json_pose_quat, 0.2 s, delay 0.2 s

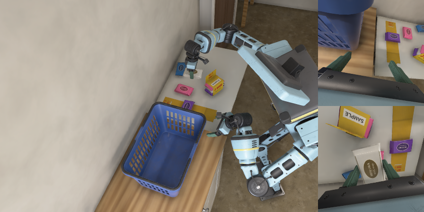R 477 -401 167, 1 0 -100, 44 90 1, 63. L 459 -2 168, 53 -42 -73, -62 -79 0, 110. Base. Camera 730 810 1566, 0 -59 -81, -98 16 -12
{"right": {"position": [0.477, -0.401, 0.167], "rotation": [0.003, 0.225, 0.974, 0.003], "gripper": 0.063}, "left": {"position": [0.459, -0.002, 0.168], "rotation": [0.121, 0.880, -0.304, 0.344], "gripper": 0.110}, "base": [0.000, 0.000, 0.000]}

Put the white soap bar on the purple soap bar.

{"right": {"position": [0.516, -0.327, 0.165], "rotation": [0.003, -0.165, 0.986, 0.001], "gripper": 0.053}}
